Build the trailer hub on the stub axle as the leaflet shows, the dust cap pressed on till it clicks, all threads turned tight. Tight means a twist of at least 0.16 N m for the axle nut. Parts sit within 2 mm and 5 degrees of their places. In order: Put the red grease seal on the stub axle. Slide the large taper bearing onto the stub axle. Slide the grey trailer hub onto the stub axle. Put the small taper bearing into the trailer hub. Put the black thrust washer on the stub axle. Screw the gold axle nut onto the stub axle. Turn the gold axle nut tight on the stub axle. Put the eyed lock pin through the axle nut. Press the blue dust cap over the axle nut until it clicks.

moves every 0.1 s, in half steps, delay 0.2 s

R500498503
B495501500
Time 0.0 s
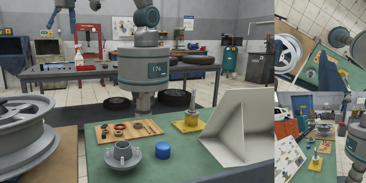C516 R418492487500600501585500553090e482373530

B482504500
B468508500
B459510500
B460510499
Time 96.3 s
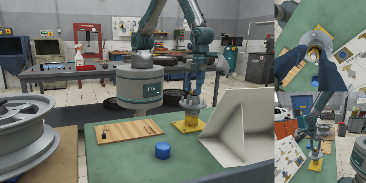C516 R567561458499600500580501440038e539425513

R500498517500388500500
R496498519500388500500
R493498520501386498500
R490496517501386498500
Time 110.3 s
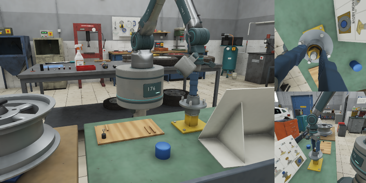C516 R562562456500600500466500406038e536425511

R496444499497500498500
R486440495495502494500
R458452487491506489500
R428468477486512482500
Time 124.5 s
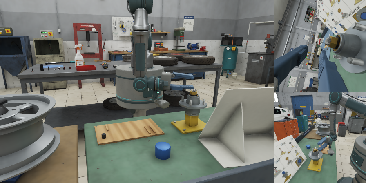C516 R566552470599505488496600505056e502455480

R457484427501478526500
R446500414499468539500
R444512413495462548500
R445518416491460553500
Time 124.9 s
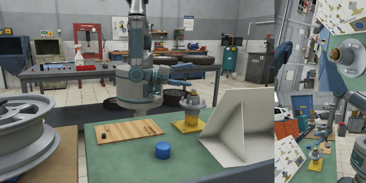C516 R558549456597524505476597503072e498445487

R447522420489460553500
R449526424483458554500
R448528425479458554500
R448530425474458553500
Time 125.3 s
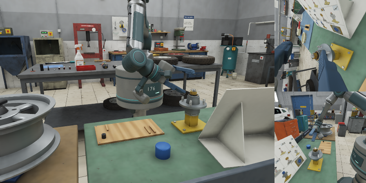C516 R545554438575560528442580483072e501446486

R448534425468456551500
R449540421465456549500
R446544417463456545500
R443554415461456541500
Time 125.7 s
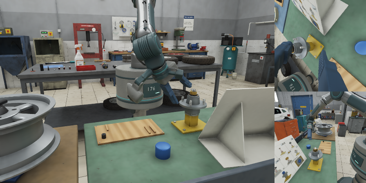C516 R533561420536588529429547448072e508453481

R445562416459460537500
R455572428463466527500
R467574447472474519500
R479562470482484512500
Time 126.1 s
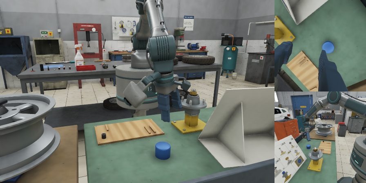C516 R521574401506599509441511420072e513461478

R493544490488492506500
R500524503
hold
hold
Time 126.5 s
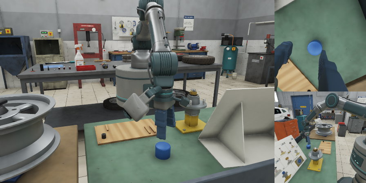C516 R518584396500600500447500415072e513466476

hold
R500498503
hold
R497504500
R492516494
R489528492
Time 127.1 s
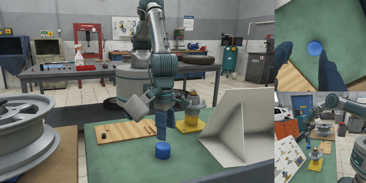C516 R518584396500600500447500415072e513466475

R490538493
R494542498
R497540500
R500534503
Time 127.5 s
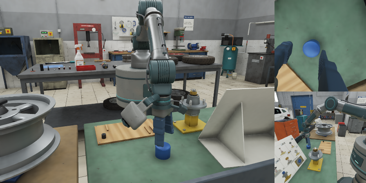C516 R516591394500600500447500415072e512474473

R500530503
R501524506
R504514508
R504506508
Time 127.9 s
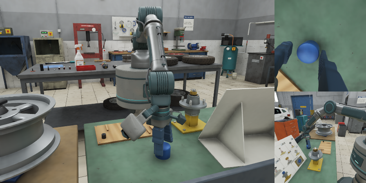C516 R516599394500600500447500415072e512479471

R503500507
hold
hold
hold
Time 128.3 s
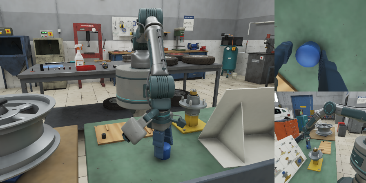C516 R516601395500600500447500415072e513479471

R500496503500500500460
R500496503500500500460
R500498503499500502460
R500498503499500502460
R500498503500500500490
R500498503500500500490
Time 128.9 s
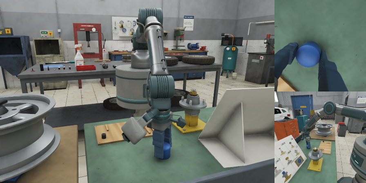C516 R516601395500600500447499415058e513479471

R500498503500500500490
hold
hold
hold
hold
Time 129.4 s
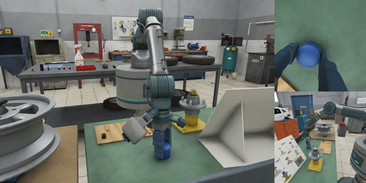C516 R516601395500600500447500415058e513479471

R500480503
R502460504
R507432507500498500500
R511412515
R520398527500496500500
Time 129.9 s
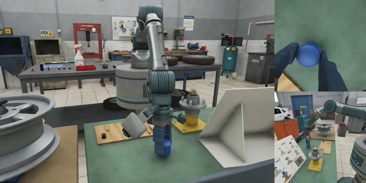C516 R517594396500600500447500415058e513473473

R531396542500494500500
R542400555502494501500
R548408564502494501500
R553416570503492500500
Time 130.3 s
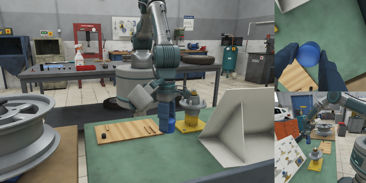C516 R523573404500600499450499413058e516453482

R557422575503492500500
R560430581503492500500
R564436583503492500500
R566444587503492500500
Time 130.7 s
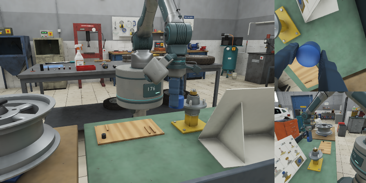C516 R535556419499600499455499411058e521435495

R569450589503494500500
R569458592503494500500
R569466592501494498500
R566482587501494498500
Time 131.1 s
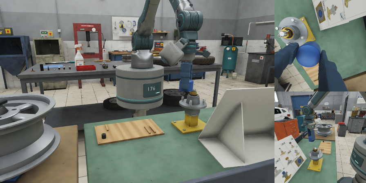C516 R549546438499600499460499409058e527423510

R558496577
R539512553
R521520530
R506514512
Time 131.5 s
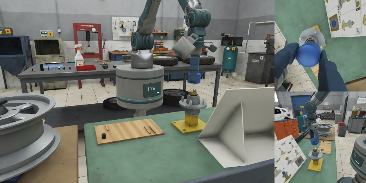C516 R561545453499600499462499407058e531418518

R502504504
hold
hold
R496510499
R493524500
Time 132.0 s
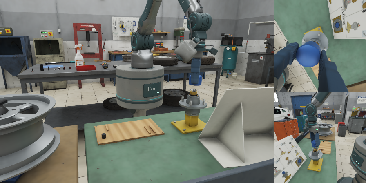C516 R562547454500600500462500407058e532419518

R493532500
R497530500
R499530502
R499530502
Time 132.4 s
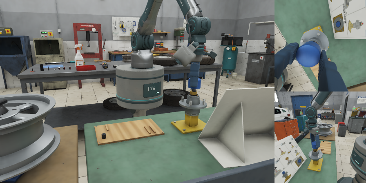C516 R561553454500600500462500407058e533422514

R498524503
R498516503
R499512502
R500512503
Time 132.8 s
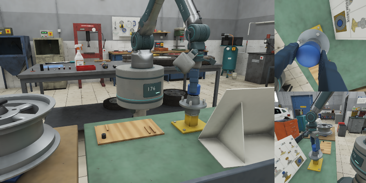C516 R561559454500600500462500407058e535424511

R499512502
R499512502
R499516502
R499518502
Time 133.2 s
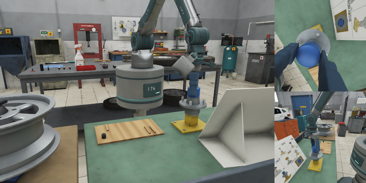C516 R561561454500600500462500407058e535426510

R498518503
R498516503499500502500
R498516503
hold
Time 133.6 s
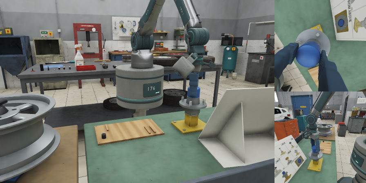C516 R561562454501600500462501407059e535426509

R498514503
R498508503499500502500
R499502502
R499496502
R499492502
hold
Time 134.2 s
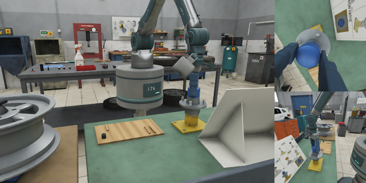C516 R561562454500600500462500407058e535426510

hold
R499492502500500500514
hold
hold
hold
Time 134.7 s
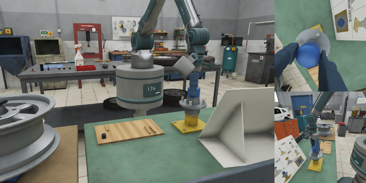C516 R561562454499600499463499407058e535425510

hold
hold
R500496500
R498492496
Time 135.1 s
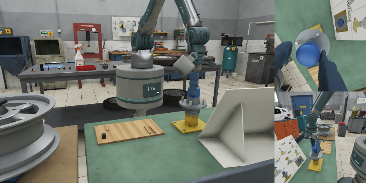C516 R561561453500600500463499407073e535425510

R498478496
R498454499
R498442506
R497446515
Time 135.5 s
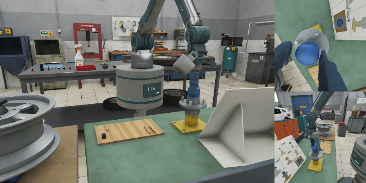C516 R561558452500600500463500407072e534423512

R493450527
R489446539
R487448542
R488458533
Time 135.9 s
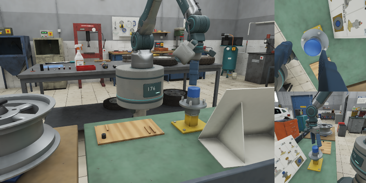C516 R560547456500600499463499407072e530416521

R493476520
R499490509
hold
hold
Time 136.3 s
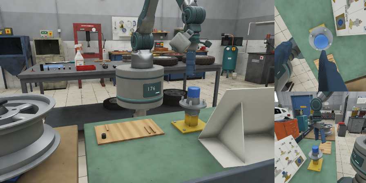C516 R558539462500600499463499407073e528413527

hold
hold
R499498502
R497498500
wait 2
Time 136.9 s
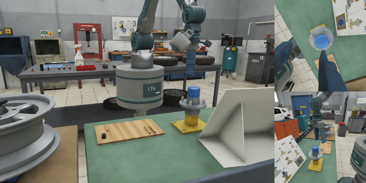C516 R558539462499600500463499407073e528413527

hold
hold
hold
hold
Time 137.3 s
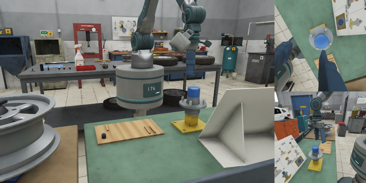C516 R558539462499600500463500407073e528413527

hold
hold
hold
hold
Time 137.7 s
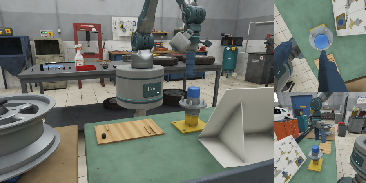C516 R558539462499600500463500407073e528413527

done
